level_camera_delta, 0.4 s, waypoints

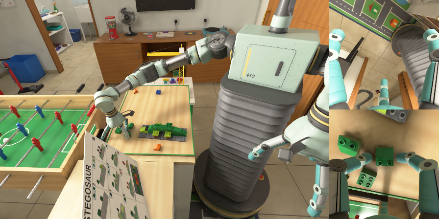R -252 681 659, 19 98 4, -32 10 -94, 104, tips 0 -33 147, 29 17 147, -98 57 126. L 270 368 221, 0 100 0, -84 0 54, 142, tips 0 82 147, 71 -41 147, -71 -41 147. Base. Camera 708, -3 62 78, 100 5 0

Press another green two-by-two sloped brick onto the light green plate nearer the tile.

R500500500500500500488t500509500i492496500m500500500 L500500500 B500500500
